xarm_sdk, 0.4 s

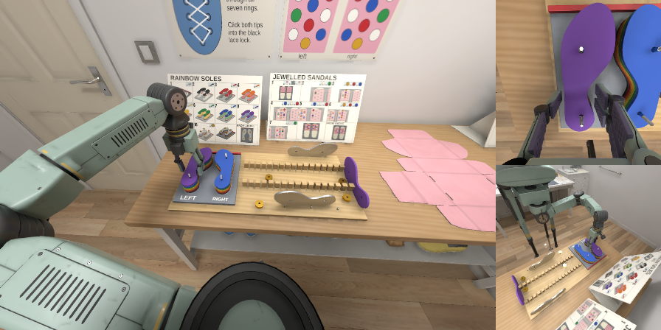R 634 225 76, 0 0 -100, -2 -100 0, 56. Base. Head 3 45. Camera 237 4 496, 71 4 -71, 5 -100 0
arm.set_servo_cartesian([634.2, 224.6, 75.8, -180.0, -0.1, -1.3])
arm.set_gripper_position(398)
base.move(0.0, 0.0, 0.0)
head.move(2.9, 45.0)

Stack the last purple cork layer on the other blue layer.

arm.set_servo_cartesian([637.0, 198.4, 131.6, -180.0, -0.1, -1.3])
arm.set_gripper_position(109)
base.move(-0.1, 0.2, 0.0)
